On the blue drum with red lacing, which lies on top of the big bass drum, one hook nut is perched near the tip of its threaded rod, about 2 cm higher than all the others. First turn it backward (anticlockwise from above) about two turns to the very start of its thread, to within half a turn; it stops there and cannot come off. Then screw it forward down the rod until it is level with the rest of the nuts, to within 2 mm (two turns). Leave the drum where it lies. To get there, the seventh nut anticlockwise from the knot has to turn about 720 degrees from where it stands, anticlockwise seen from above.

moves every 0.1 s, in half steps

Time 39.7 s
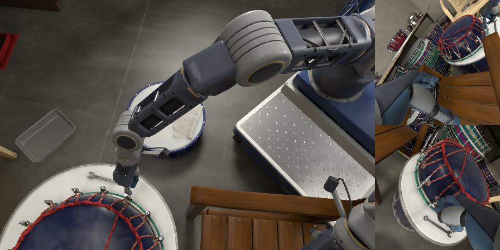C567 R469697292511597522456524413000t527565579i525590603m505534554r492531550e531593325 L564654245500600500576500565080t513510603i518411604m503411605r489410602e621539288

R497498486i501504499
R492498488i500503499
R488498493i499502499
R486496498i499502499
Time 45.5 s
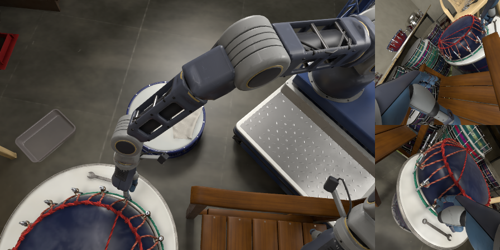C567 R468698290511597522456524413000t527565579i525592602m505534554r492531550e531595324 L564654245500600500576500565080t513510603i518411604m503411605r489410602e621539288

R486498503
R488498508i498500500
R490498513e501506498
R496498516i498498501
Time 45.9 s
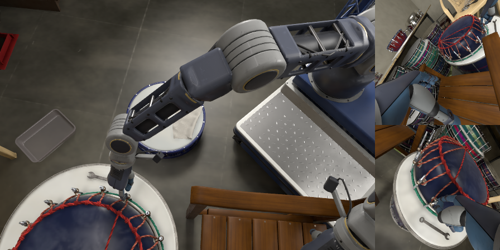C567 R465698291511597522456524413000t527565579i524595601m505534554r492531550e530597324 L564654245500600500576500565080t513510603i518411604m503411605r489410602e621539288

R503498514
R507498514i500497501
R511498509i501496502
R516498504
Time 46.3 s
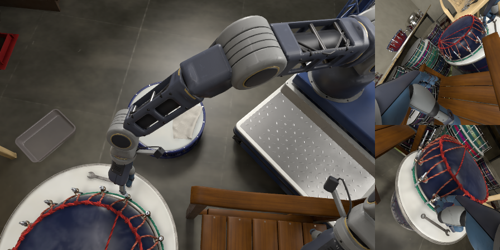C567 R466698294511597522456524414000t527565579i522593602m505534554r492531550e530595325 L564654245500600500576500565080t513510603i518411604m503411605r489410602e621539288

R517498500i502498501
R516498493
R511496489
R506498485i501501499
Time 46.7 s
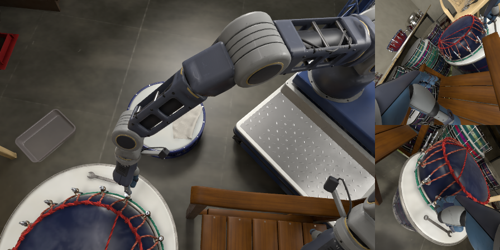C567 R469698293511597522456524413000t527565579i524590603m505534554r492531550e531593325 L564654245500600500576500565080t513510603i518411604m503411605r489410602e621539288

R500498485i501502499
R494498487
R491498490i500504499
R487498495i499504499
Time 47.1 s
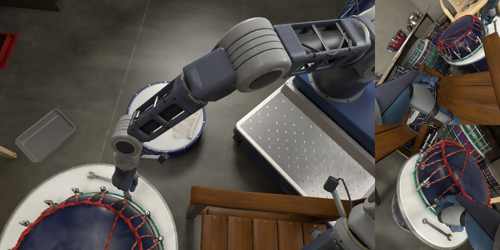C567 R468698290511597522456524413000t527565579i526591602m505534554r492531550e531595323 L564654245500600500576500565080t513510603i518411604m503411605r489410602e621539288

R486498503
R485498509i498502499
R490498513i498501499
R496498516
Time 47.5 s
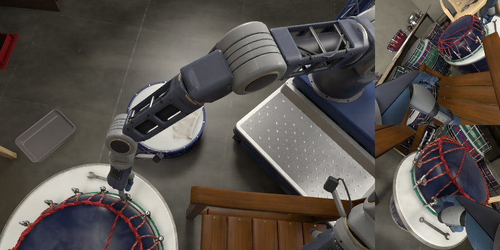C567 R465698291511597522456524413000t527565579i524596600m505534554r492531550e530597324 L564654245500600500576500565080t513510603i518411604m503411605r489410602e621539288

R502498516i499498501
R507498514i500498501
R511498509i501498501
R516498504i501496501
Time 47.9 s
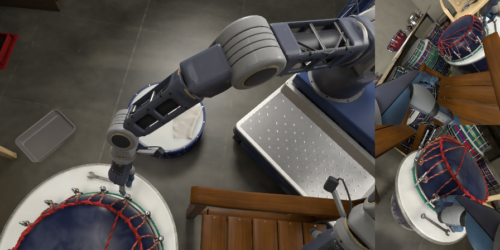C567 R466698294511597522456524414000t527565579i522595601m505534554r492531550e530595325 L564654245500600500576500565080t513510603i518411604m503411605r489410602e621539288

R518498499i502496502
R518498492500498500500i502496502
R516498487
R506498485i503500500
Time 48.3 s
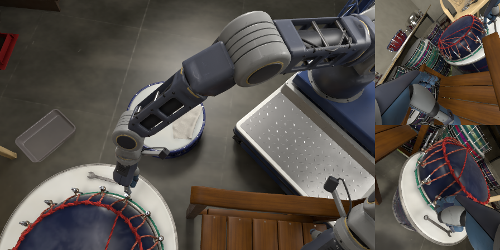C567 R469698293511597522456524413000t527565579i523590603m505534554r492531550e531593325 L564654245500600500576500565080t513510603i518411604m503411605r489410602e621539288

R500498485i503500500
R494498487i502503498
R491498490i500502499
R487498495i499503499
